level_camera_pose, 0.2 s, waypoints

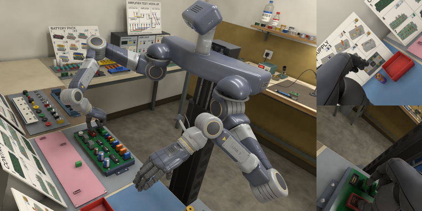R -204 683 950, 2 100 3, 77 -4 63, 21, tips 15 21 124, 15 70 124, 6 44 74, -10 40 66, -21 39 60. L 63 550 531, -17 98 -9, 86 20 48, 96, tips 15 12 123, 21 -106 124, 4 -106 125, -13 -107 122, -28 -104 102. Base. Camera 741, 7 48 87, 99 -14 0
R449671488502600503577496563021t500500500i500500500m500500500r500500500l500500500 L516638383483598491586520548096t500500500i500500500m500500500r500500500l500500500 B500500500

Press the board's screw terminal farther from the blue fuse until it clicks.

R449672487500600500578500563025i499508503 L515637383483598491586520548096
